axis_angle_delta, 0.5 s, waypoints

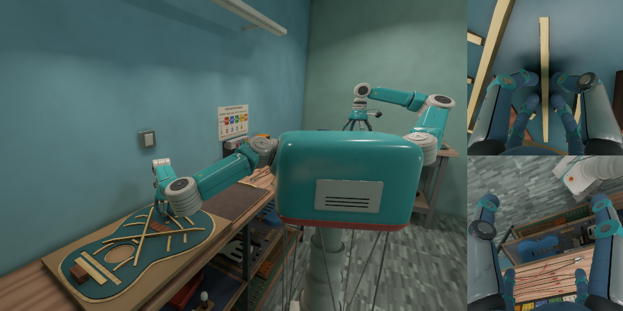R 371 -195 346, 0 0 -100, 0 100 0, 126, tips 0 -73 123, 72 0 123, 0 72 123, -72 0 123. L 18 676 54, -1 0 -100, 100 9 -1, 27, tips 0 20 123, 20 0 123, 0 -20 123, -20 0 123. Base. Camera -768 257 556, 95 14 -28, 14 -99 -2

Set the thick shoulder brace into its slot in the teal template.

right position: 0.0 0.0 0.0; rotation: -0.02 1.00 0.03 0.1
left position: 0.0 -0.1 1.0; gripper: 2.8; thumb: 0.0 0.0 0.0; index: 0.0 0.0 0.0; middle: 0.0 -0.1 0.0; ring: 0.0 0.0 0.0
base: 0.0 0.0 0.0
